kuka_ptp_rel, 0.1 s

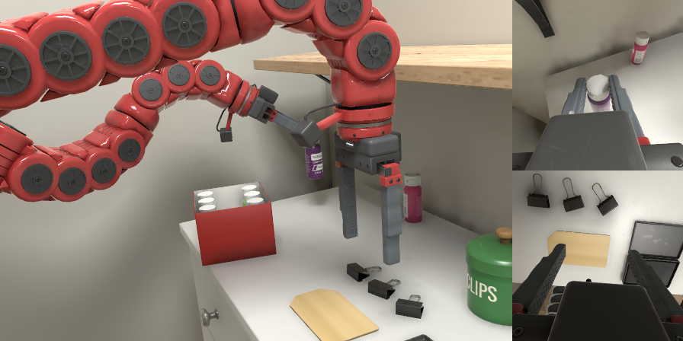R joints -46 33 28 1 -8 -33 -11, 680 -131 112, 0 0 -100, 0 -100 0, 80. L joints 14 16 6 22 36 -28 -22, 801 256 169, 80 -23 -56, -28 -96 -1, 28. Torso joints 778. Camera 368 -623 376, 32 91 -27, 93 -36 -11

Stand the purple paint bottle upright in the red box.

R: PTP_REL {A1 -0.02, A2 0.00, A3 0.05, A4 -0.02, A5 0.00, A6 0.03, A7 -0.04}
L: PTP_REL {A1 1.85, A2 -0.67, A3 -1.04, A4 1.57, A5 1.11, A6 -1.49, A7 0.90}
L: GRIP(18.2)
